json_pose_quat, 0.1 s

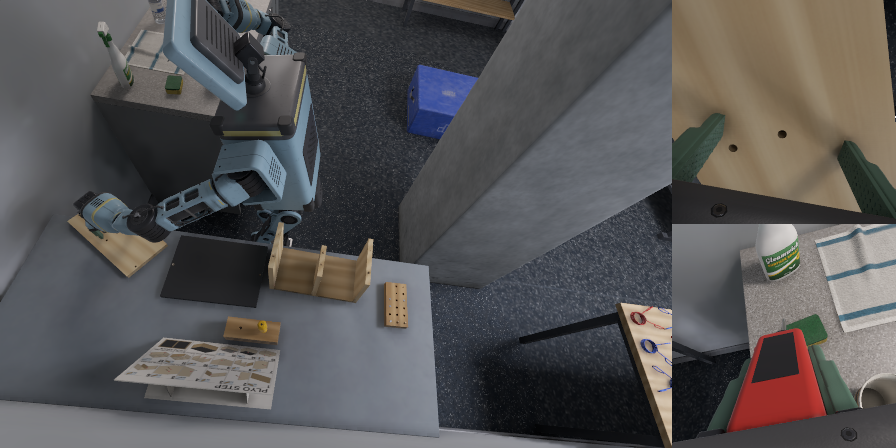R 419 -403 1184, 66 0 -75, 0 -100 0, 42. L 570 300 790, 0 1 -100, -89 -45 0, 100. Base. Camera -172 835 2058, -10 -49 -87, -99 -8 15
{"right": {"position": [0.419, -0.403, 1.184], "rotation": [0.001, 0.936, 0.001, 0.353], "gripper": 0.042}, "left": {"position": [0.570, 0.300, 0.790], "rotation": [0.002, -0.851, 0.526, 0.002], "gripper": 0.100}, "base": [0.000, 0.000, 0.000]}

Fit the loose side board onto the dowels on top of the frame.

{"right": {"position": [0.420, -0.402, 1.185], "rotation": [0.001, 0.936, 0.002, 0.353], "gripper": 0.032}, "left": {"position": [0.571, 0.288, 0.776], "rotation": [0.011, -0.841, 0.540, 0.006]}}
